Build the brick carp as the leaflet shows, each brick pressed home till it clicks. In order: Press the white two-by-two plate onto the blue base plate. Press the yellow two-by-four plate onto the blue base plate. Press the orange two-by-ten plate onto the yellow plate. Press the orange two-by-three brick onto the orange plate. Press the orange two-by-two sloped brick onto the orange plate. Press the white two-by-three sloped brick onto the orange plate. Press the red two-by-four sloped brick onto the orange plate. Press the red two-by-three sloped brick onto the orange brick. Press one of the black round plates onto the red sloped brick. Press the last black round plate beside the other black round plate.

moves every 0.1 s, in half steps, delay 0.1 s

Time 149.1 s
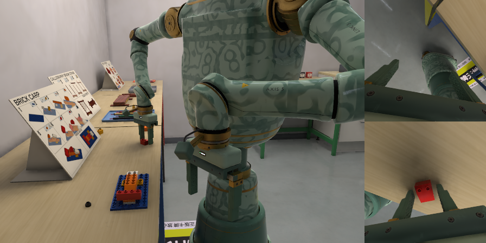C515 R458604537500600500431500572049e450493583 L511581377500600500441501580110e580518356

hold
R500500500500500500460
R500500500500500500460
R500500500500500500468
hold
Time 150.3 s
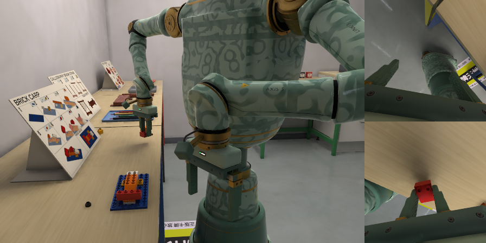C515 R458590536500600500425500566031e448479582 L511581377500600500441501580110e580518356

R491472489501438498500
R491490489501428498500
R491498489500428500500
R489500488500428500500
R489500488500428500500
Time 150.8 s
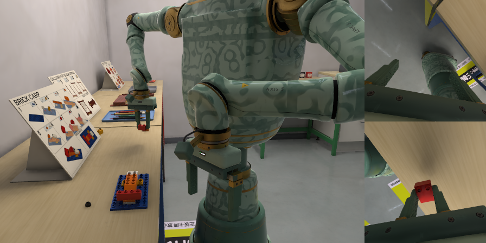C515 R456586534500600501401500514031e448477582 L511581377500600500441501580110e580518356

R491500489500428500500
R491498489500428500500
R491498489502428501500
R490500486499426502500
R490500486500426500500
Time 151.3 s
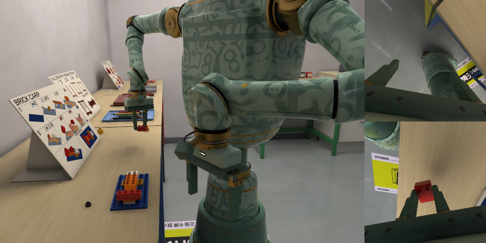C515 R453586530500600500419500442031e447481582 L511581377500600500441501580110e580518356

R490500486500428500500
R490500479500428500500
R494500467500426500500
R499498441500426500500
R507498415500426500500
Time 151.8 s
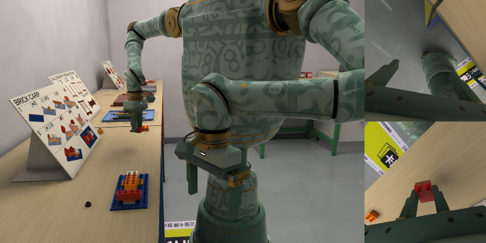C515 R451586521500600500475500403031e448491582 L511581377500600500441501580110e580518356

R510500398501428503500
R510500390499428502500
R512500387500428500500
R511500386500428500500
R511500386500428500500
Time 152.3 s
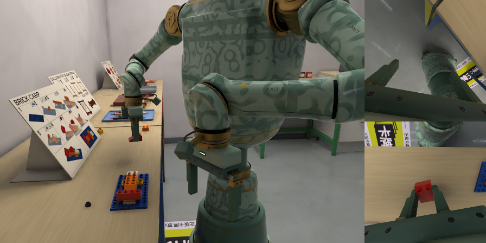C515 R454586491500600500543500410031e449526563 L511581377500600500441501580110e580518356

R512500387499428502500
R512498387499428502500
R512498387500428500500
R511498386500428500500
R512498387500428500500
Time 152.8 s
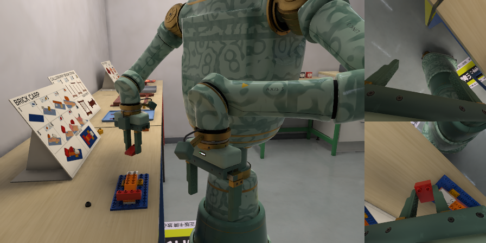C515 R457586463500600500588500452031e445537538 L511581377500600499441501580110e580518356

R512498399498434499500
R510500408497440501500
R507508430497454501500e520508436
R505516450497470501500e522510457
R503520475498484499500e515510481
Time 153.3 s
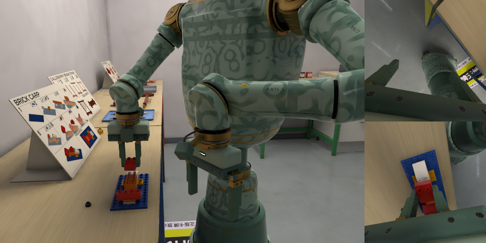C515 R460587438500600500600500505031e447540511 L511581376500600500441501580110e580518356

R499520494
hold
R501504503
hold
hold
R499504502500500500500
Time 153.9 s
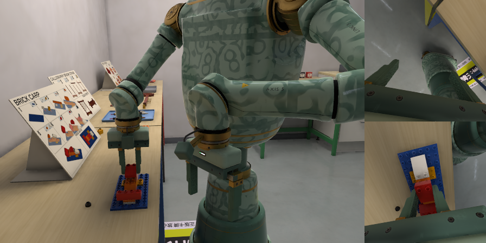C515 R460591436500600500600500510031e449541508 L511581376500600500441500580110e580518356

R499508502500498500500
R499508502
R501508503
R502510501
R500510500
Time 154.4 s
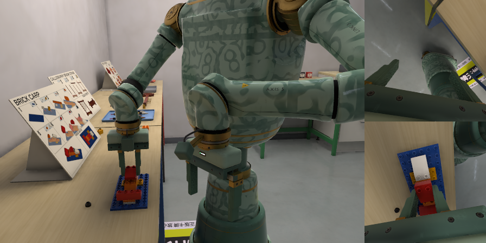C515 R460593437500600500599500510031e450542509 L511581376500600500441500580110e580518356

R500510500
R500516500
R499520502
R499520502
R499520502
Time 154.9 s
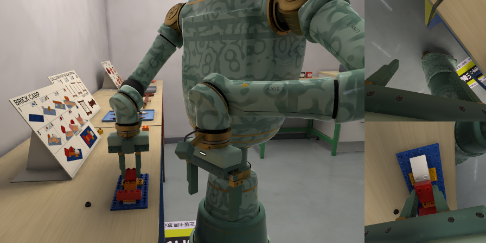C515 R460594436500600500599500510031e450542509 L512581377500600500441501580110e580518356

hold
hold
R499510502
R501502503500500500511
hold
hold
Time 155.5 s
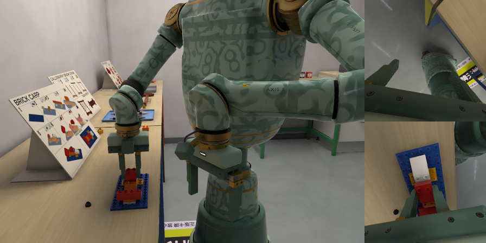C515 R460594437500600500599500510042e450542509 L511581376500600500441500580110e580518356

R500498500
R501494498
R500480500
R495464497
R471460478
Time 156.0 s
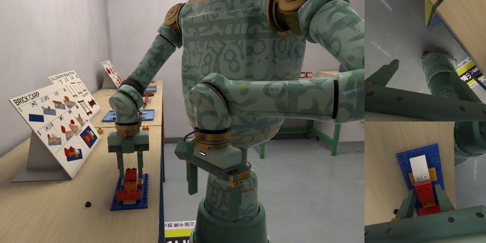C515 R460592436500600499599500510042e448541508 L511581376500600500441500580110e580518356

R442466457500500500486e485476458
R422478441e491474445
R413492435
R417506438499502502500
R427518447
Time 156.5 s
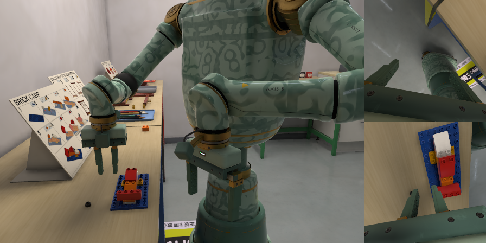C515 R442586423501600500599499510028e446533493 L511581376500600500441501580110e580518356

R454534468
R479544485
R493540495
R498526499
R502512501
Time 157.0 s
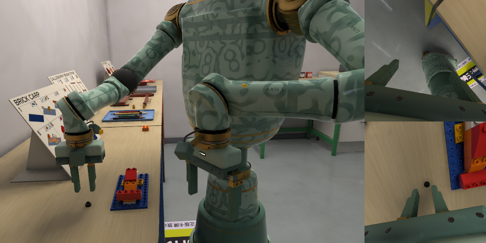C515 R433595416500600500600500510028e449531487 L511581376500600500441501580110e580518356

hold
hold
hold
R503518502
R505532503
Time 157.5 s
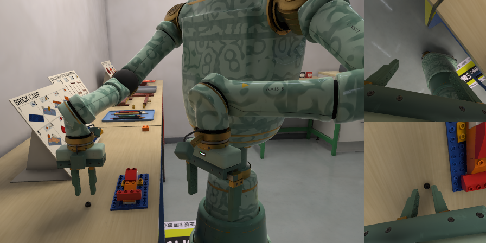C515 R433596416500600499600500510028e449532487 L511581376500600500441500580110e580518356

R505530503
R503522502
R502512501
hold
R499500502
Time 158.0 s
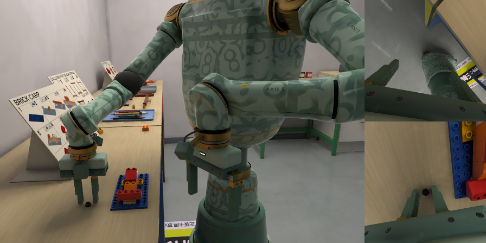C515 R434603417500600499600500510028e451533486 L511581376500600500441501580110e580518356

R499500502500500500472
hold
hold
hold
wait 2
R502482501
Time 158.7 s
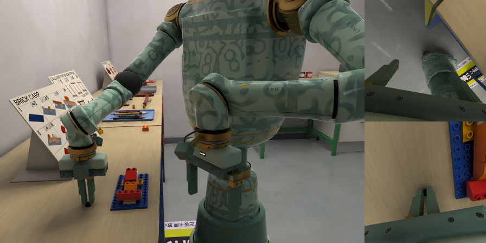C515 R434603417500600499600500510008e451533487 L511581376500600500441500580110e580518356

R502460501
R501434503
R509416508
R528424534
R548442560
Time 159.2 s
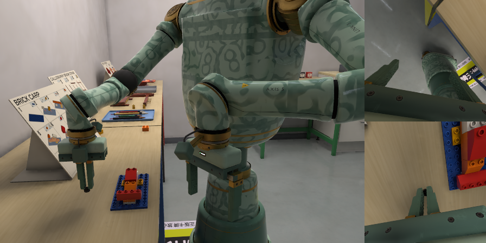C515 R435590418499600499600501510008e447532490 L511581376500600500441500580110e580518356

R563470578
R569490584
R564502580
R559504572e502516560
R545512555e508516545
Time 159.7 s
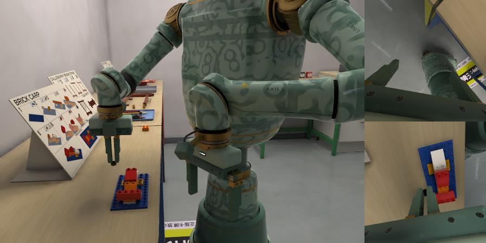C515 R451582439499600498600501510008e444537513 L511581376500600500441500580110e580518356

R532520539e512514532
R518522520
R507518507
R502510501
hold
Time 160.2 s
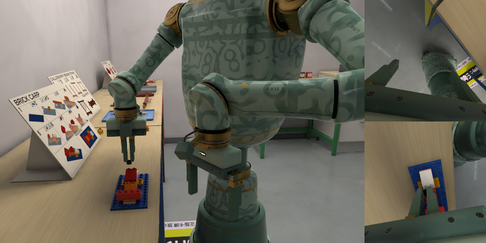C515 R457586446500600499600500510008e446540518 L511581376500600500441500580110e580518356

R500500500
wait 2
R500504500
R500510500
R499516497
R499520497500498500500
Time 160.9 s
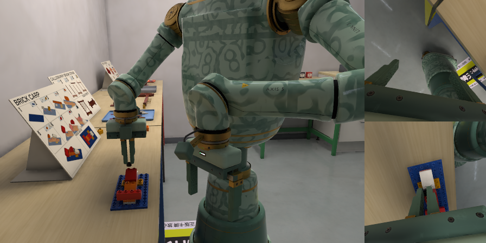C515 R457587446500600499600500509008e446540518 L511581376500600500441501580110e580518356

R501520498
R500514500
R500510500
R500508500
R500510500
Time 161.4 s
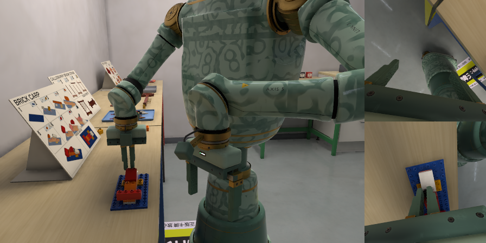C515 R457592445500600499599500510008e448542517 L511581376500600500441501580110e580518356

R502510501
R502508501
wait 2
R502504501
R502502501500500500511
hold
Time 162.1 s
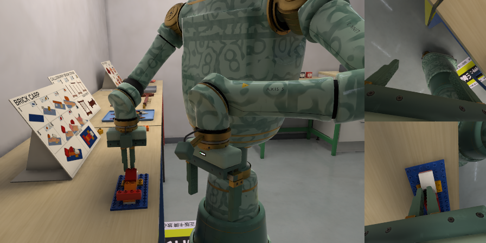C515 R457593445500600499599500510008e449542518 L511581377500600500441501580110e580518356

R500500500
R500498500
R499496502
R501478503
R499462509500506500509
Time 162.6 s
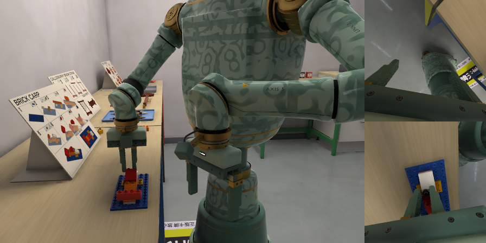C515 R457593445500600499599500510019e448541518 L511581376500600500441500580110e580518356

R487464544500526500500e484488540
R475474582500548500500e486486580
R469488608501562498500e489478607
R466496620501568498500e496468619
R466500620500570500500e504460622
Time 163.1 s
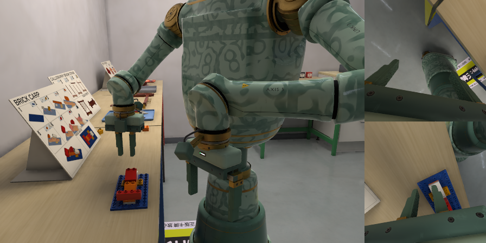C515 R452586461500600499598500479028e445538533 L511581376500600500441500580110e580518356

R464500619500570500500e510450619
R464500619501570498500
R463500620503570499500
R464500619502568501500
R464500619500568500500
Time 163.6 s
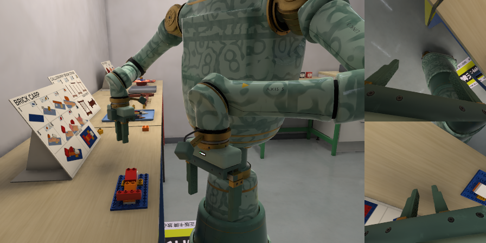C515 R441586496500600500558500419028e448516571 L511581377500600500441500580110e580518356

R463498618500568500500
R458498617500570500500
R452498612500570500500
R445498608500568500500
R439498606500568500500
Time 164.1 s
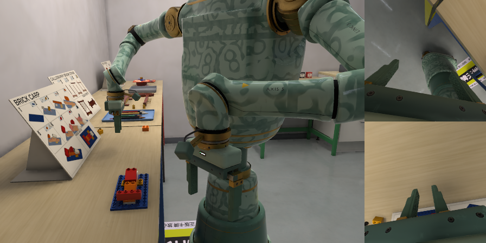C515 R429586528499600500496500400028e447481581 L511581377500600500441500580110e580518356

R436498607500570500500
R436498607500570500500
R436498607500570500500
R436498604500570500500
R435498605500570500500
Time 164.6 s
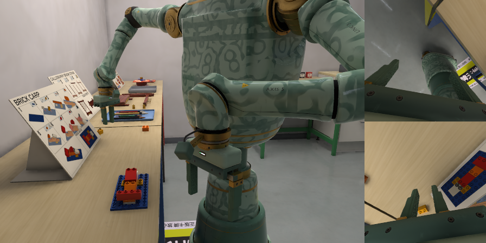C515 R413586555500600500440500420028e446471580 L511581377500600500441500580110e580518356

R436500607499570502500
R438500603500568500500
R440506597500564500500
R450516582502554501500
R471536553502536501500
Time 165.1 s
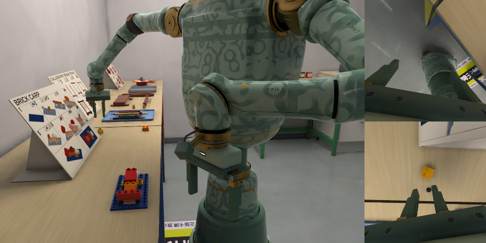C515 R396586583500600500404500473028e447480581 L511581377500600500441500580110e580518356

R489550524500516500500
R495544507502504501500
R500530500
R501514498
R502506497
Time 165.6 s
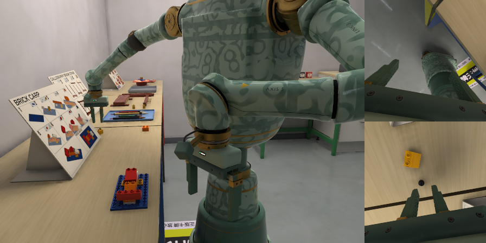C515 R391596591500600500400500490028e448496580 L511581377500600500441501580110e580518356

R501500498500500500500
hold
hold
R507516500
R513530502
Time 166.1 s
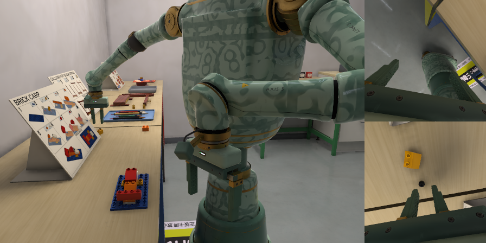C515 R391597590500600501400500490028e448498580 L511581377500600500441501580110e580518356

R511530502
R504524501
R501514498
R500504500
hold
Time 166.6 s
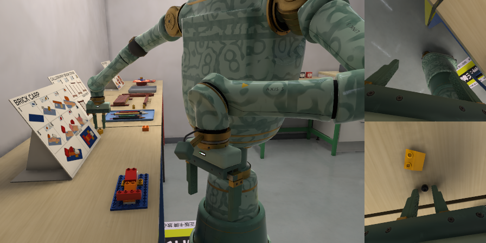C515 R393603591500600500400500490028e449503579 L511581377500600500441501580110e580518356

R500498500500500500472
hold
hold
hold
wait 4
Re497496498
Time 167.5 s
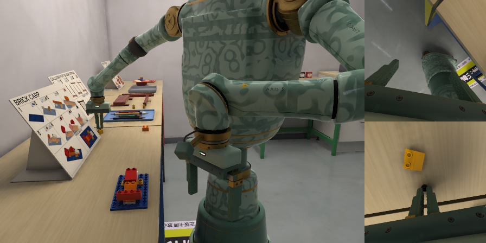C515 R393603591500600501400500490008e449502579 L511581377500600500441501580110e580518356

R502494501
R502476501
R503454499
R503424495
R508410481
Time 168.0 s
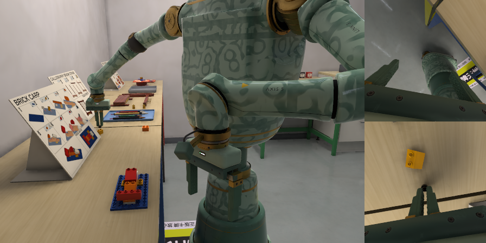C515 R393596591500600501400500490008e448490581 L511581377500600500441501580110e580518356

R525424447
R542450415e501412498
R552476397
R552494393
R553502388
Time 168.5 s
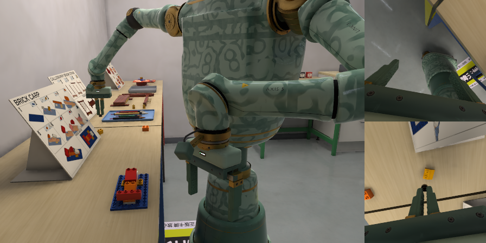C515 R402582572499600501400500490008e447469581 L511581376500600500441501580110e580518356

R551500387
R553500388
R553500391
R552500390
R551500391499500497500
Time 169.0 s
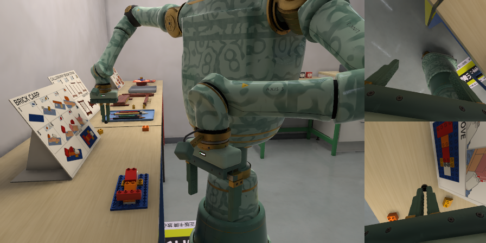C515 R415582545500600501400500490008e446471580 L511581376500600500441501580110e580518356

R551502391
R551500391500500500500
R549500393
R548500395
R551502391
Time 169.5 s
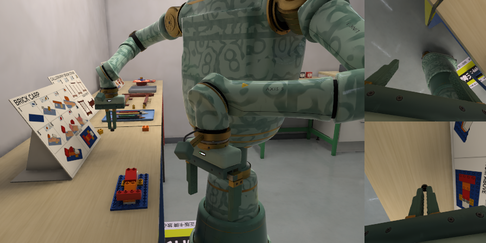C515 R430582512500600500400500490008e449508577 L511581377500600500441501580110e580518356

R549500393
R551500394
R551500394
R551500391
R551500391
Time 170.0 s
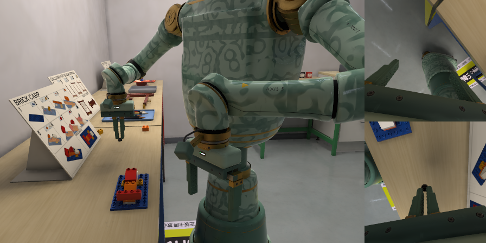C515 R443582486500600501401500490008e447528558 L511581377500600499441501580110e580518356

R549500393
R550500396e501536389
R545500403e507530395
R542502415e512520409
R531508434e517516434
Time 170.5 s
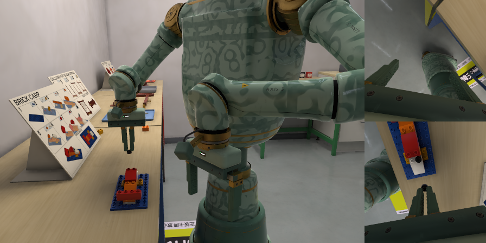C515 R457582454500600501401500490008e446540522 L511581376500600500441501580110e580518356

R521516456
R511520481
R502518497
hold
hold
